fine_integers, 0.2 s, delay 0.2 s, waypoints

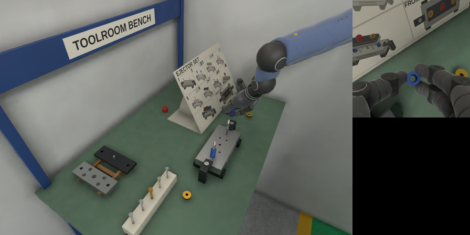R 713 -473 77, 44 -30 -84, -56 -83 0, 9, tips 0 -16 176, 15 14 178, -15 16 177. Base. Camera 419 265 655, 50 -59 -63, -77 -64 -1
71343,-47306,7710,27447,-8374,7962,862,0,-1627,17596,1517,1380,17805,-1517,1588,17725,0,0,0

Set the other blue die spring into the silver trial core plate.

70379,-44332,11449,28174,-7252,7602,0,0,-1028,17396,1517,780,17605,-1517,1312,17689,4,31,-7
